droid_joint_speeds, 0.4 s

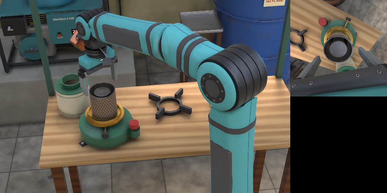R joints -13 0 104 0 76 -2, 633 130 919, 0 0 -100, -25 97 0, 109. Camera -519 509 1799, 71 -34 -62, -45 -89 -4

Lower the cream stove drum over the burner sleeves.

[-0.01, 0.27, -0.31, 0.00, 0.04, 0.65, 0.11]
